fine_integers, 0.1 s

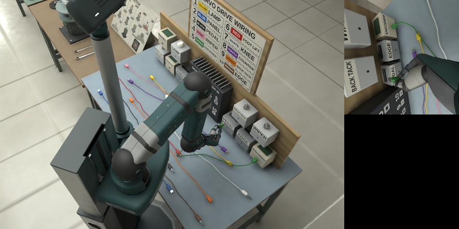R 295 449 944, 16 99 -3, 45 -10 -89, 2, tips 16 34 125, 16 56 126, 6 45 63. Base. Camera 348 -398 2158, -19 56 -80, 94 33 0
29473,44878,94380,-16009,-2561,-4882,196,1627,3373,12469,1615,5612,12592,646,4527,6281,0,0,0

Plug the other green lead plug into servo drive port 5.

23789,48246,94585,-15928,-1500,-3374,39,1819,4980,11915,1898,3945,11930,638,4535,6324,9,0,-2
